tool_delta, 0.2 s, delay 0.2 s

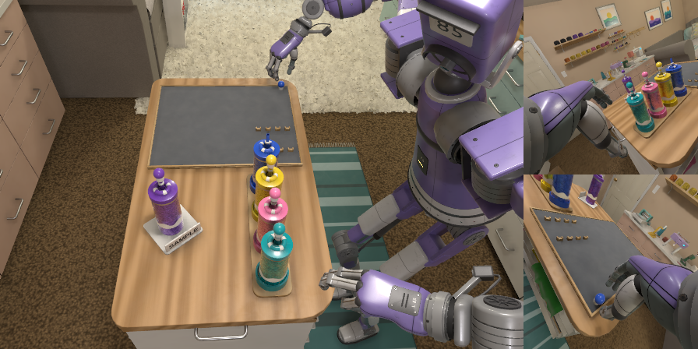R 107 782 1102, 0 100 0, -84 0 -54, 41, tips 15 19 125, 24 74 126, 6 75 126, -10 40 66. L 183 625 270, -29 91 30, 89 38 -27, 85, tips 15 4 124, 24 -97 125, 7 -97 125, -10 -40 66. Base. Camera 849, 4 76 64, 100 -5 0

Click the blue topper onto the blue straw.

R505505530500500500481t500509500i500488500m500490500r500500500 L500500500t500500500i500500500m500500500r500500500 B500500500
